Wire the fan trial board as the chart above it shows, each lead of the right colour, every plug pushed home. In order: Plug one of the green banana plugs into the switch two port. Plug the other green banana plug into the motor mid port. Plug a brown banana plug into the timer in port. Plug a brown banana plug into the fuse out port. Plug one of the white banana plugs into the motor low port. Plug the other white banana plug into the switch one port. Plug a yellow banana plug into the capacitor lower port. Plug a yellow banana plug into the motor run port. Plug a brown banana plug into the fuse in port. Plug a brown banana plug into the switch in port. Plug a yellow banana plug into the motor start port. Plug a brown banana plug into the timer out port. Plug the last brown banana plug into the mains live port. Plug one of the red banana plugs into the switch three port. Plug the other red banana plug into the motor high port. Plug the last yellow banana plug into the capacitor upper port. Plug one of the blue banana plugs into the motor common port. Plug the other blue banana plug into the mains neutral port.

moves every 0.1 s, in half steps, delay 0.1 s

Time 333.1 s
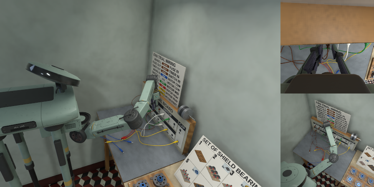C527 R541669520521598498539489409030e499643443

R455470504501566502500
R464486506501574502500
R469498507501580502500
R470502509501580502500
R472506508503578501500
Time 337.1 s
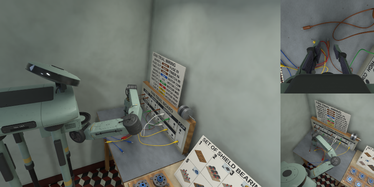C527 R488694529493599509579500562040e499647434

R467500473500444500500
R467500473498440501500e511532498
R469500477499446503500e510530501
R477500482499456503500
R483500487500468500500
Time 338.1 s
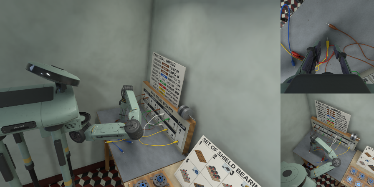C527 R477694521488599503525501597040e501654433

R509508499499498494480
R520516497498496489500
R524532497499494487500
R524548497499494487500
R516556499
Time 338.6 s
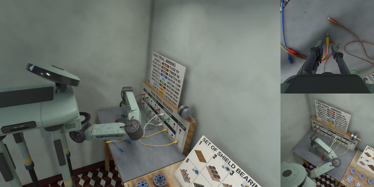C527 R481699520495600501522500598022e501654432

R504554500
R500542500e504522500
R500530500e504520500
R500518500
R500508500
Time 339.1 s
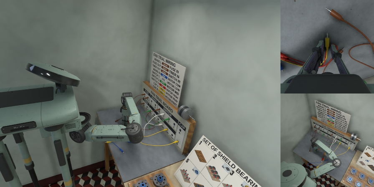C527 R483710520497600501521500598020e502660432

hold
hold
R500500500500498500480
hold
hold
hold
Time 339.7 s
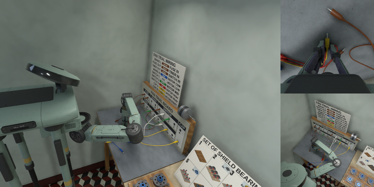C527 R483711520497600501520500598012e502660432

hold
hold
hold
hold
R500484500500498500500
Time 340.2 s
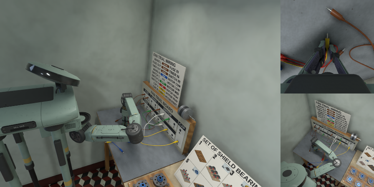C527 R483711520497600501520500598011e502660432

R500464500500494500500
R501438497500474500500
R501424494500452500500e490464504
R503424493498436501500e489458505
R503436493498428501500e493472507
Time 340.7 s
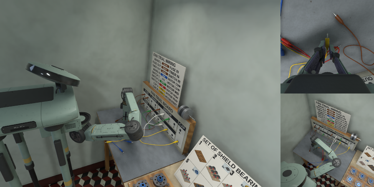C527 R483695519497600500489500599011e501653432

R503448493499422503500e492472503
R505458492499420503500e495482503
R504464491498422501500e492478503
R502468492498422501500e495486508
R502470492498422501500e497488507
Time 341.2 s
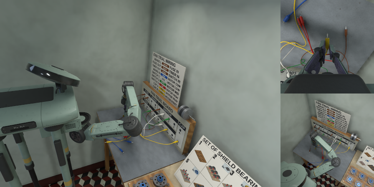C527 R484685517497600497431500573011e499649433

R503472493498422501500e496484505
R504472491498420501500e492480503
R504472491497422499500e491480501
R503474489497422499500e493484500
R503472489496422500500e492480498
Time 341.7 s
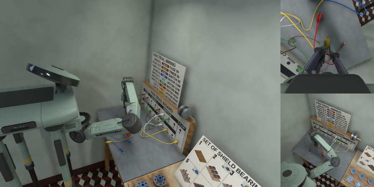C527 R484676514500600493400500501011e497644434

R505468485496422500500e496490500
R504466483494422499500e491484494
R504466481495420496500e485476488
R503464479495422496500e482474483
R506462475495422496500e488486484
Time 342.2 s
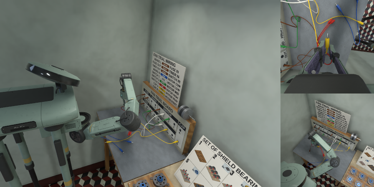C527 R485667510508599492424501435011e494638431

R508458471494422494500e485484476
R509456469495422492500e477476467
R508452464495424489500e471476457
R509450457495424489500e469482446
R512444448497424488500e465488437
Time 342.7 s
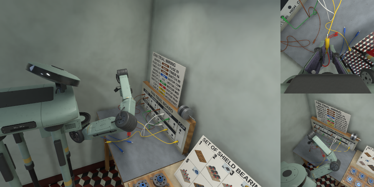C527 R488655501521598498486501401011e488634421

R515440434499430484500e461498423
R519434420502436480500e455508413
R521436412504452481500e449514411
R522442411504466481500e447518415
R525446407504478481500e435514415
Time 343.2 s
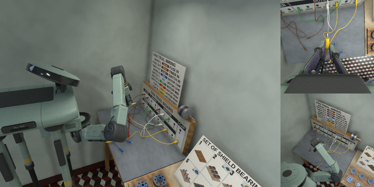C527 R493638480534593514536501407011e476636399

R523450405506488482500e421506419
R522452404507494484500e425512429
R522454406507500484500e426512438
R521462416505506485500e429508450
R517468428505508485500e430502459
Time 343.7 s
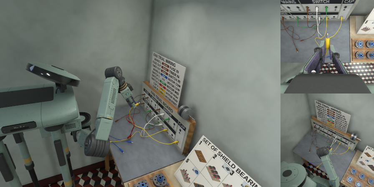C527 R498627457546586521541501409011e460639383

R513476445503508489500e447502472
R508484464503506493500e472504485
R506494482
hold
hold
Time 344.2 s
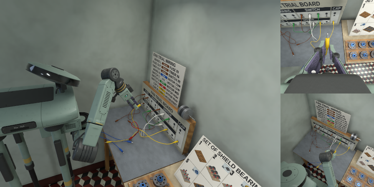C527 R501622446553582521537501407011e449640377

hold
hold
hold
hold
hold
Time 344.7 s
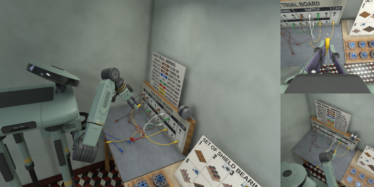C527 R500622446553582521537500407011e449640377

hold
hold
hold
hold
hold
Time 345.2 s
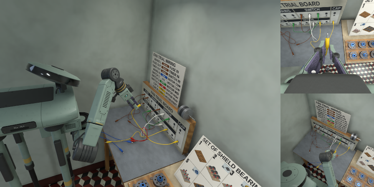C527 R500622446553582521537500407011e449640377

hold
hold
hold
hold
hold
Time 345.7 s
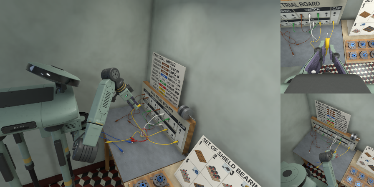C527 R500622446553582521537500407011e449640377

hold
hold
hold
hold
hold
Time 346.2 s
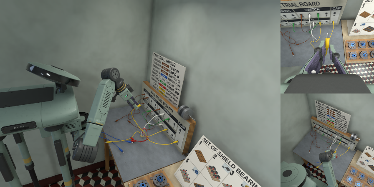C527 R500622446553582521537500407011e449640377

hold
hold
hold
hold
hold
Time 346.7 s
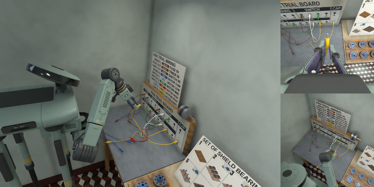C527 R500622446553582521537500407011e449640377

hold
hold
hold
hold
hold
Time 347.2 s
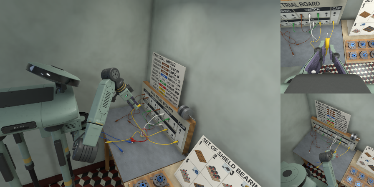C527 R500622446553582521537500407011e449640377

hold
hold
hold
hold
hold
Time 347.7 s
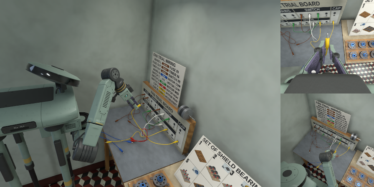C527 R500622446553582521537500407011e449640377

hold
hold
hold
hold
hold
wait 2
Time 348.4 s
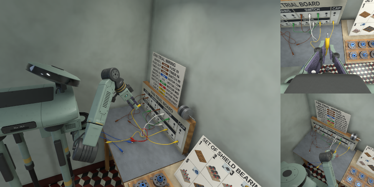C527 R500622446553582521537500407011e449640377

hold
hold
hold
hold
hold
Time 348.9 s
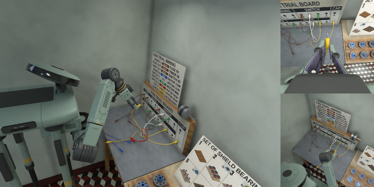C527 R500622446553582521537500407011e449640377

hold
hold
hold
hold
hold
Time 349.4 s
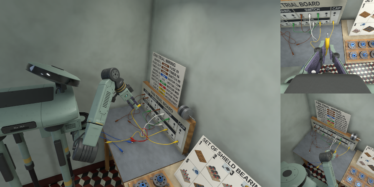C527 R500622446553582521537500407011e449640377

hold
R510512505498500501500e492494498
R524526511496500505500e496494500
R543546520494498509500
R562560527491498512500
R580566537489498516500e569508532
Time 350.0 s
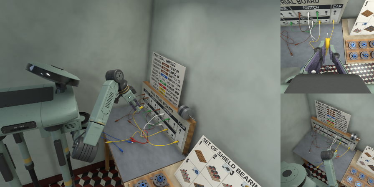C527 R507630449548586518537499407011e453639379

R587566542488498519500
R592568546488498519500
R591566544487498517500
R595566547486498518500
R592566546487500517500
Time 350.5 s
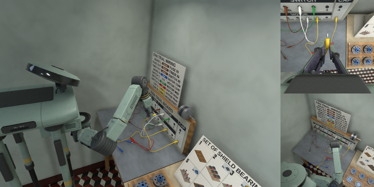C527 R531648461531595509540495408011e473639394

R592566546487500517500
R591570544487500517500
R580582537490498514500
R562594525491498508500
R541606510495500503500
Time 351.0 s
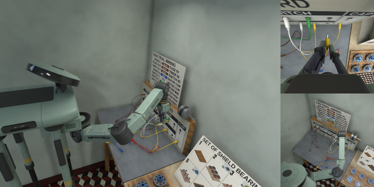C527 R554668471515599498541492409011e489644412

R524612501
R513602494
R508584495
R505558497
R503538498
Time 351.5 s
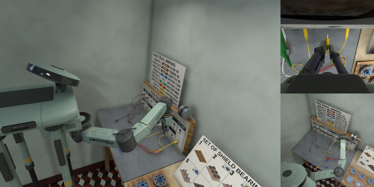C527 R559692471514599496541491409011e492654409

R502520499
hold
hold
hold
R501498502
R505500504
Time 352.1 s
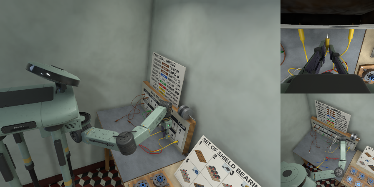C527 R559697471514599497541491409011e492657408

R508500505
R510500505
R510500505
R510500505
R510500505502500499500
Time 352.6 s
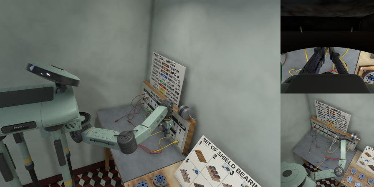C527 R562697473514599497541491409011e493657410

R509500504502500496500
R510500505503500493500
R510500505504498491500
R513498506505498490500
R513498506
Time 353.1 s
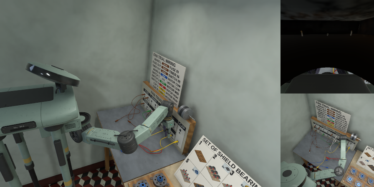C527 R563697473517599498541491409011e493657410

R517498508503500493500
R518498510
R518500510
hold
R510502505
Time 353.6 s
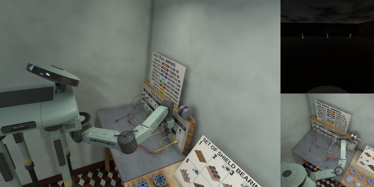C527 R565697474519598499541491409011e494657410

R508502505
R504502502
R501502502
R498502501
hold
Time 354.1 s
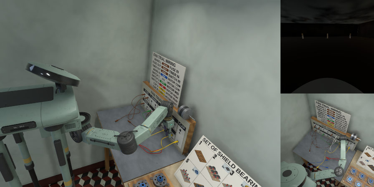C527 R565697474520598499541491409011e493657409

hold
R498500501500500500515
hold
hold
hold
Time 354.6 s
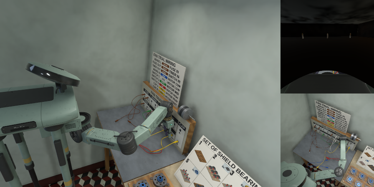C527 R564697474521598500541491409017e493657409

R502500499
hold
hold
hold
R498482501500500500515
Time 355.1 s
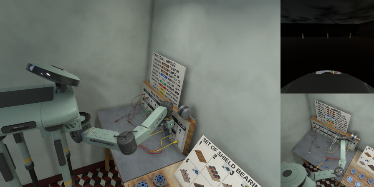C527 R565697474521598500541491409026e493657409

R497460502
R493428504
R490406506
R485386507500504500500
R478382509500512500500
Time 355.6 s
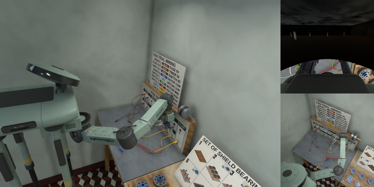C527 R563680475521598500541491409041e492651411

R466408521501538502500
R456446532501564502500
R452476537501578502500
R454492536501580502500
R457500536501580502500
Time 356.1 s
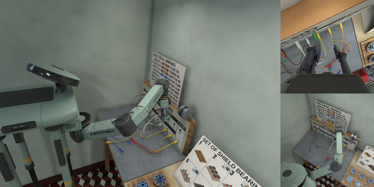C527 R551663483517598490487493401041e490636422

R457506536501582502500
R454510536503580501500
R456512535503580501500
R456514535503582501500
R457516534503582501500
